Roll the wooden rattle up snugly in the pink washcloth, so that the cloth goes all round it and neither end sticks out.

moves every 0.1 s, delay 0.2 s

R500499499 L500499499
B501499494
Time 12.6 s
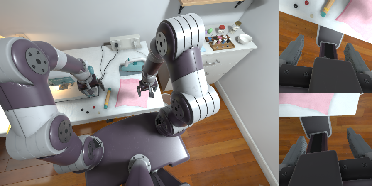C563 R512666333500600499595500531094e522545307 L431654331500600501595500532094e438543287

B504496480
B509493463
B512490449
B513488440
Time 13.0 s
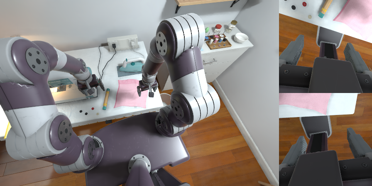C563 R512666333500600500595500531094e522545308 L432654331500600501595500532094e438543287

B513488440
B512490448
B509492461
B505496479
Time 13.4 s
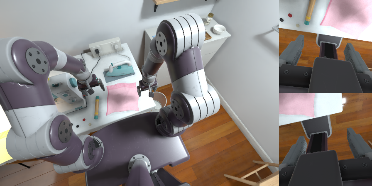C564 R511667333500600499595500531094e521545306 L431654331500600500595500532094e437543284

hold
hold
hold
hold
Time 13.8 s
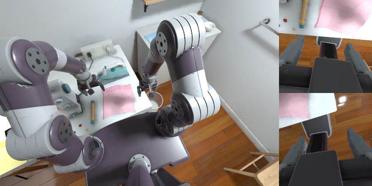C564 R511666332500600499595500531094e522545306 L431654331500600501595500532094e438543286

hold
hold
hold
hold
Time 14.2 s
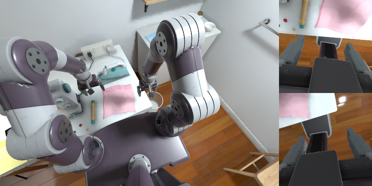C563 R511666333500600499595500531094e522545307 L431654331500600501595500532094e438543287

R495504497 L495507495
R490509495500499500493 L489516492500501500494
R483515493500498500500 L481527488500502500500
R478519491500497500495 L475535484500502500496
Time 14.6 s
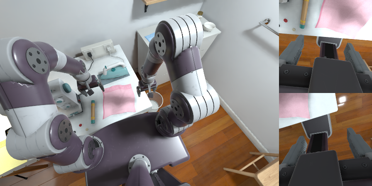C563 R510668333500600499595500531093e521546308 L430656330500600501595500531094e437544288

R475521491500497501500 L472539482500502500500
R475522490500497501495 L472540482501503500496
R475522490500497501500 L473539482501503501500
R476522490500497501496 L473539482501502501496
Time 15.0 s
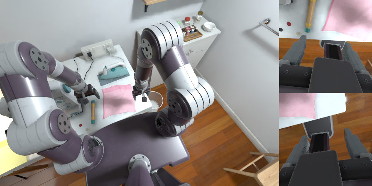C563 R501676329500600499594500535077e514551311 L419671324501600500596499528080e430551293

R478523491501497501500 L475541483500502501500
R481524492500497501495 L479543486500503501496
R486525494500497501500 L485545490500503501500
R492526496500496501495 L491548493501504501496
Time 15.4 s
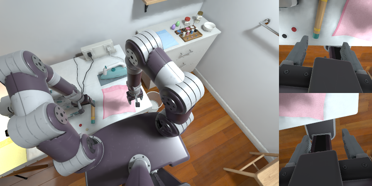C563 R492686326501600499592500539068e503560314 L408689318501600500597499525072e418563300

R495527497500496501500 L494550495501504501500
R496527498500496500497 L496548495501504500500
R496521498501497500500 L497539496501503500500
R497514499501498501500 L498527498501502500500
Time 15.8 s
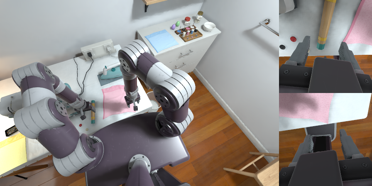C563 R488698324500600499590500544060e496570317 L404710315500600500598500519068e410581305

R499507499 L499514499
Le507507487
Le509502486
R501499500500499500500 Le509502486
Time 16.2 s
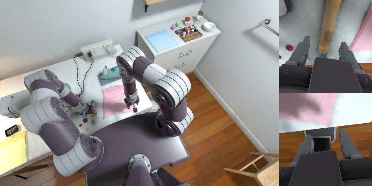C564 R487704324500600500589500546060e494577318 L403720314500600500599500517068e407594308

Le509502486
R501499500500500500500 Le509502486
L501499499e509502486
R501499499 Le509502486
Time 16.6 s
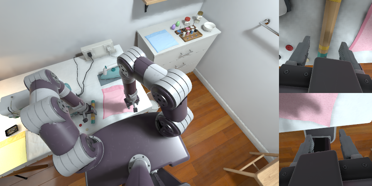C563 R487704324500600499588500547060e494577318 L403720314500600500599500517068e406594308

Le509502486
hold
hold
L500508499500500500488
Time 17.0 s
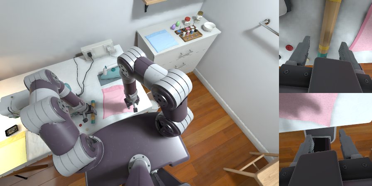C563 R487704324500600500589500547060e494577317 L403720314500600500599500517068e406594308

L500517499500500500477
L500520499
L500516500501500500487
L501510499
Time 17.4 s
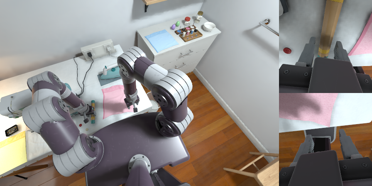C563 R487704324500600500589500547060e494577317 L403725314500600500599500517045e406597309

L501505500500500501484
L501500499
hold
L501499500500500500500
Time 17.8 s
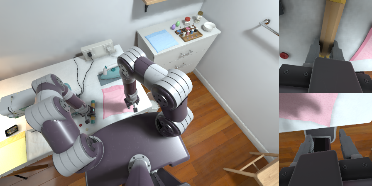C563 R487704324500600500589500547060e494577317 L402729314500600501599500517027e405602309

hold
hold
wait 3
L501498498
hold
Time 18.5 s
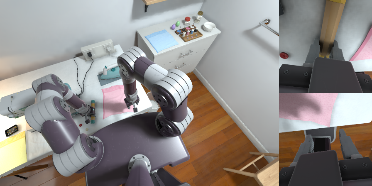C563 R487704324500600500589500547060e494577317 L403729314500600501599500517027e406602309

L501498499
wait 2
L501493500
L503486501500502500500
R501500499500499500500 L511481508500510501500
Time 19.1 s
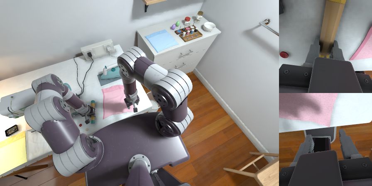C563 R487704324500600500589500547060e494577317 L403729314500600500599500517027e406602309

R502501500500495500495 L521481515500519501500
R504504500500486500500e505506498 L528488520499527500500e525489521
R506507500500477500495e507509497 L531496522499531500500e526497524
R506509500500473500500e506510499 L532500523500533500500e529502522
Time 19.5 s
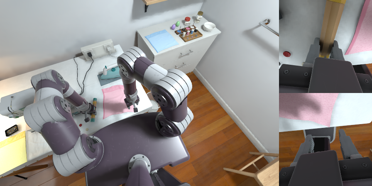C563 R487704324500600499587500549055e494577318 L407722317499600501600501503027e411596311

R506509500500471500494 L531501523500533500500e530502518
R507509499500470500500e510511495 L531501523500533500500e529503520
R506509499500472500495e515512490 L530501522500532500500e528503518
R505506499500478501500e511509493 L525501517501526500500
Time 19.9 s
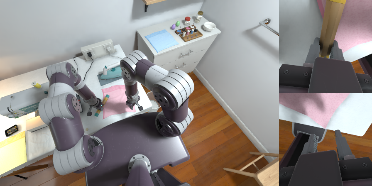C564 R489708324501600499563500578044e496581317 L420721327500600500590500457027e423595319

R504504500500484501500e506505498 L518500512501519500500
R503504500500486500500e506506497 L515501509501516500500e513503507
R503504499500487500495 L514501509500515500500
R504505500501483500500 L518501512500519500500
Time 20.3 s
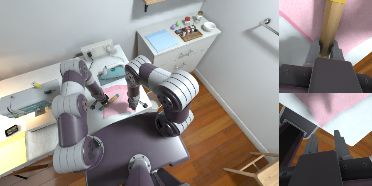C563 R491711324500600500533500594039e500584315 L431721335500600500568500426027e432595324

R506508499500476500496 L525501518500527500500
R505508499500474500500 L528500520500529500500
R505507499500477500500 L525500518500526499500
R503504500501485500500 L517504511500517499500
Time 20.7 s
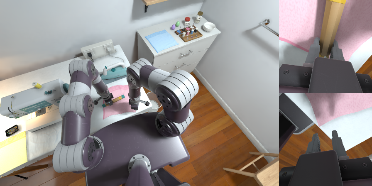C563 R493715324501600500506500600030e501588315 L439723341499600500542500409027e440598326

R501501500501494500500 L507510505501507499500
R500499499500499500500 L501511500
L500508499
L500504499
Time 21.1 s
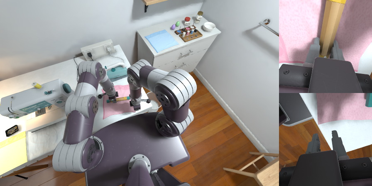C564 R494717324501600500483500599030e501590315 L446726346500600499517499401027e446602326

hold
hold
hold
hold
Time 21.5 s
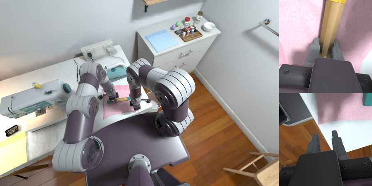C564 R494717324501600500483500599030e500590316 L447728346500600500517500401027e446604327

hold
L500499500
R501499498
hold
hold
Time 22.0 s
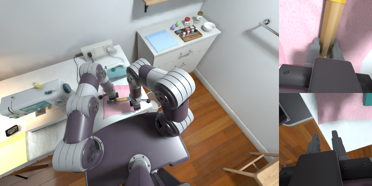C564 R494717324501600500483500599030e500590317 L446728346500600500517500401027e446604327

L500499499500500500510
R499500499 L500498499500500500509
R498500499 L500496499500500500515
R495501498 L500492499
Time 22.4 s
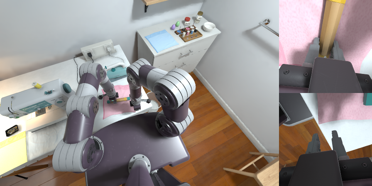C564 R494717324501600500483500599030e500590316 L446728346500600500517500401037e446604327

R492502497 L500488498500500500496
R488504497 L499483496
R485505496 L498482491500500499494
R483505496 L495487478
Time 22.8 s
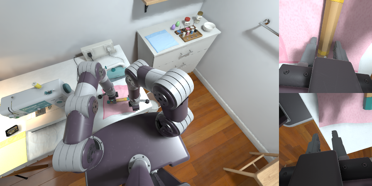C564 R491718323501600500483500599030e499591316 L446724346500600500517500401040e446601326

R483505496 L493493465500500500496
R486504496 L492498464
R489503496 L492501468
R490503498 L493502470
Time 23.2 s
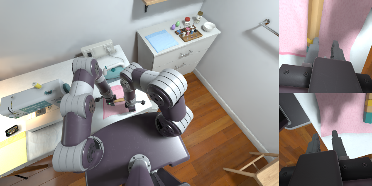C564 R484720322501600500483500599030e494594314 L444720336500600500517500401030e444594325

R491504497 L494503468
R491503497 L497504463
R492502498 L500504466
L500502480
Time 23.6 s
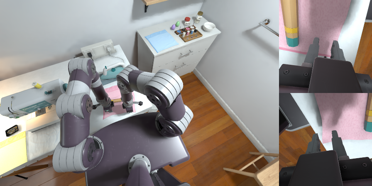C563 R480722321501600500483501599030e490596313 L441721322501600500517500401030e441594324

Le504502426
Le505500426
Le506500426
R500499499 Le506500426
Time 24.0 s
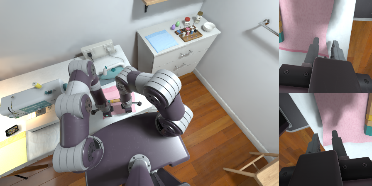C563 R478722321501600500483500599030e489596313 L441722315501600500517500401030e440596324

Le506500426
Le506500426
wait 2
R500509505 L499508507
R499517510 L498517513
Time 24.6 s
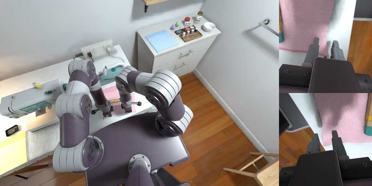C563 R478722321501600500483500599030e489596313 L441722316500600500517500401030e440596324

R499518508 L499518510
R500513503 L500514503
R500509500 L501509499
R500506499 L501506498
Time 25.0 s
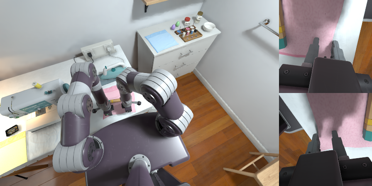C564 R478728324501600499483501599030e488602315 L440728319501600500517500401030e439602325

hold
hold
hold
hold
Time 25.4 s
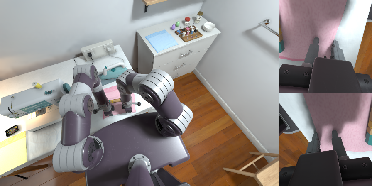C563 R478731324501600500483500599030e488605316 L440731320500600500517500401030e439604326

R501501499 L500501499
R501503499
hold
hold
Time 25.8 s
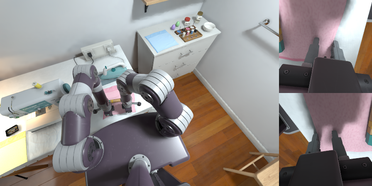C563 R478731324501600500483500599030e488605316 L440731320500600500517500401030e439604325

R501501498500500500493 L501501498500500500492
R501501496500500500490 L501501496500500500490
R501501495500500500490 L501501494499500500494
R502501494500500500490 L501501493499500500490
R502501494 L501501493
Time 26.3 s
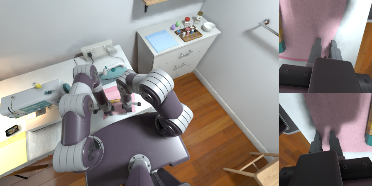C563 R478731324500600500483500599020e488605315 L440731319500600501517501401021e439604325

R503501493500500499495 L501501493499500500494
R503501493499500499495 L501501493499500500494
R503501494 L501501493
L501501494
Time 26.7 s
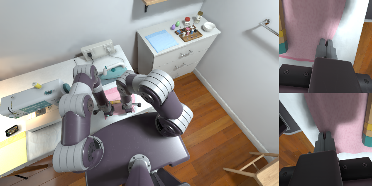C563 R478731322500600500483500599004e488605314 L440731318500600500517500401004e440604325

hold
L500501496499501500490
hold
L500501497500500500500
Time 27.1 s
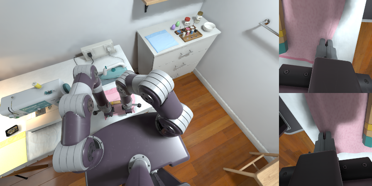C564 R478731321500600500483500599004e487605314 L441731317500600500517500401004e440605325

hold
hold
hold
hold
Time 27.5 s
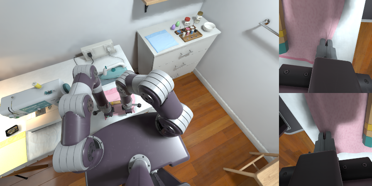C563 R478731321500600500483500599004e487605314 L440731317501600501517501401003e439605325

hold
R501493502 L500493502
R500484509 L498484509
R498477521 L496478522
R496476531 L494476531
R495482533 L494482530
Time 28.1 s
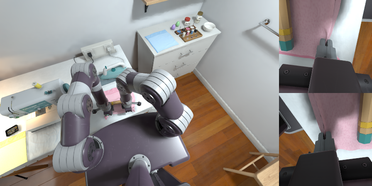C563 R478727324501600500483501599004e488602315 L440726320501600500517500401003e439601325

R495489530 L496489525
R497494523 L497494518
R498496517 L497496513
R498496514 L496496510500500501500
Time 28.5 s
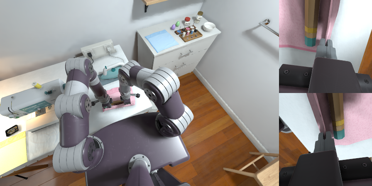C564 R475720337500600499483501599004e491597321 L438720331500600500517500401003e438594324

R497497519501500500500 L497497515500500500500
R496500531 L496500530
R495505540 L494505540500500499500
R495511536 L493511536
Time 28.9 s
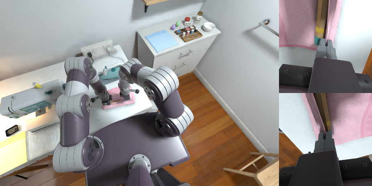C563 R474719346500600499483501599004e492598325 L437719338500600500517500401003e438593325

R496516526 L494516526
R498517513 L497518513
R500514505502500500510 L499515505501500501511
R501507503 L499508505
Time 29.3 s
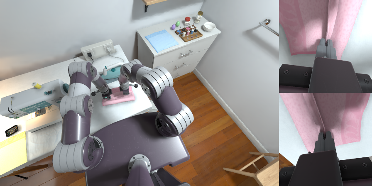C564 R472725359500600499483501599004e493606330 L434724351501600499516499401003e437601325

R500500504501500500510 L499500507501500500513
R498494506 L499494508
R498489503 L500489504
R498482494 L503482496
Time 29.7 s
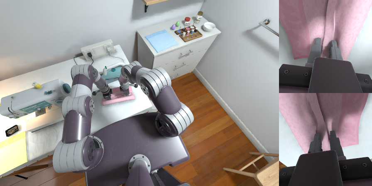C564 R471727361500600500483500599022e493610332 L434727354501600500517500401022e436606326

R499480481500500500494 L507479483500500500494
R501484467 L512484470
R501492460 L514492462
R501501465 L512501466
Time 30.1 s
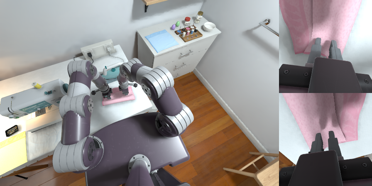C564 R471721356500600500483500599016e493604330 L436720350501600500517500401022e437599325

R500508474 L509507476
R499512487 L504512489
R500512497 L501512497
R500507501
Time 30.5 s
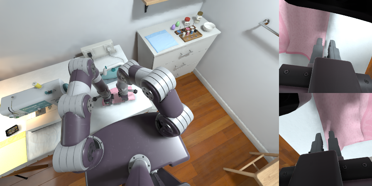C563 R471722344501600500483500599016e490600324 L440721339501600500517500401016e440595325

L501503499
hold
hold
hold
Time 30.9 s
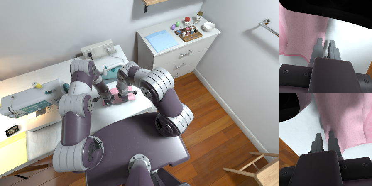C563 R470724345500600500483500599016e489602325 L440723339501600501517501401016e440598326

hold
hold
R498502512 L498503512
R496501525 L496502525
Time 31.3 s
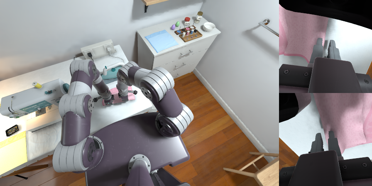C563 R470724345500600500483500599016e490602325 L440723339501600501517501401016e440598326

R495501534 L494502534
R495499538 L493501537
R495499535 L494502535
R496501531 L495502532
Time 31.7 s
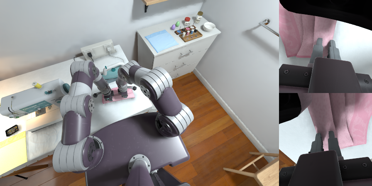C563 R469724355501600499483501599017e491605328 L438723350501600500517500401017e439600326

R498503519 L498498517
L501494500
R501502501 L505494476
R502500498 L507498461
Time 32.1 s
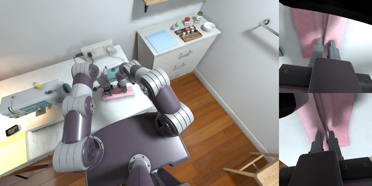C563 R467723365500600499483501599016e492610333 L436721359501600499517499401016e438603327

R502495495 L506505470
R502491491 L503509488
R505493476 L500508498
R507498462
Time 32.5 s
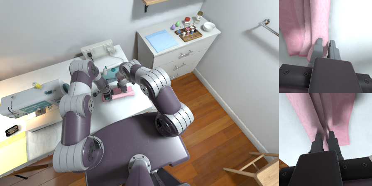C563 R467722365500600500483500599016e492608333 L438722348501600500517500401016e439598326

R505506471
R502510491 L499504503
R498507513 L497503515
R495501528 L494502529
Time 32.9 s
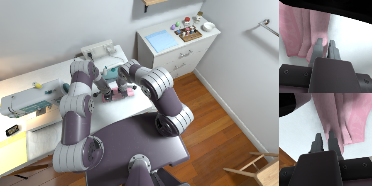C563 R469722354500600500483500599016e491603329 L438722349501600500517500401015e439599327

R494501538 L493503539500500501500
R494502543 L493504542501500501500
R494501541501500500500 L493503540504500501500
R496501534503500500500 L495502533505500500500
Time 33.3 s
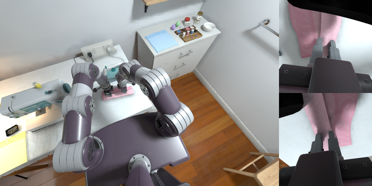C563 R467723366500600500483500599016e492608333 L436721361500600500517500401016e439603327

R499502520 L498498517503500500500
L501491499
R501499500 L505491476498500500500
R501497498 L507497461496500500500
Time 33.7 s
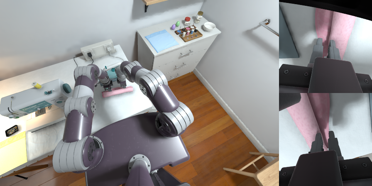C564 R465723377500600501483499599016e493615336 L434721371500600504516504401016e438609326

R501493496 L505505471
R501488492500500500500 L502510489
R504491476499500500500 L501508499499500499500
R507499461498500500500
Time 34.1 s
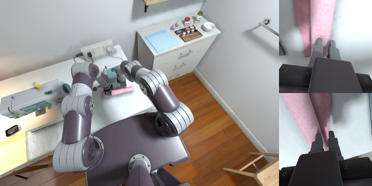C563 R465722377500600502483498599016e493614337 L436721360500600501516501401016e439602326

R505506470 L501502497499500500500
R502510488
R501508500
R501503501
